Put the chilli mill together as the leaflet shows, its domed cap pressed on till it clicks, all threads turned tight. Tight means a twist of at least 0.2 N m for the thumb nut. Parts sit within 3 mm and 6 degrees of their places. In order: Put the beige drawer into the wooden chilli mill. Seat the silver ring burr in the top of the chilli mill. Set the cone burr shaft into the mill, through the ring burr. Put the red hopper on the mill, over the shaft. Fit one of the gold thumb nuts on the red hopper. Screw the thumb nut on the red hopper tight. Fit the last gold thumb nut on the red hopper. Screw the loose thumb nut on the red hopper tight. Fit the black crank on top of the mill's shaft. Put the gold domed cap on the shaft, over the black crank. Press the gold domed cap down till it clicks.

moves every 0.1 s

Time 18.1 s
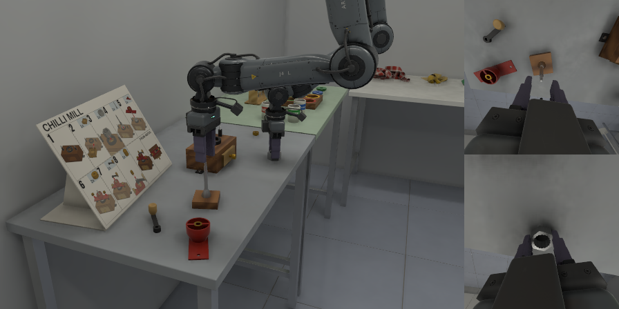C522 R535642590500600500494500600041e614545604 L481612511500600500542500591040e566544484

R494469499500501500500
R476464497500506500500
R455464495500511500500
R442466493500514500500
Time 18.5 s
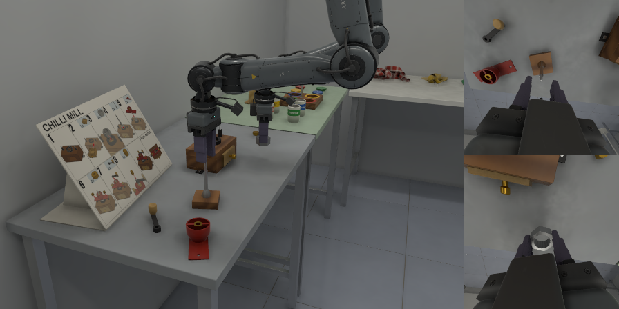C522 R522626589500600500505500600041e610546604 L481612511500600500542500591040e566544484

R440471493500515500500
R440473493500515500500
R439474492500514500500
R439482492500514500500
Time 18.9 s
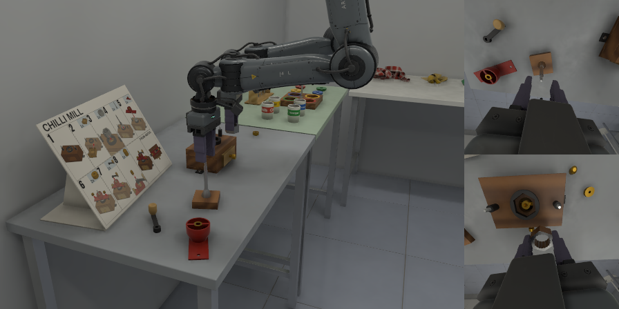C522 R495615585500600500527500596041e587546600 L481612511500600500542500591040e566544484

R444493493500513500500
R463508496500509501500
R485518498500504501500
R498515500
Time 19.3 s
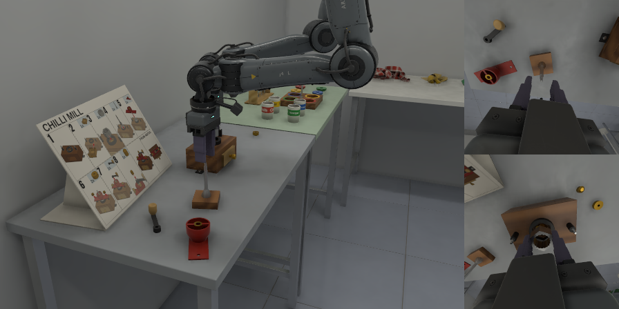C522 R482619584500600500538500592041e569543595 L481612511500600500542500591040e566544484

R500505500
hold
hold
hold
hold
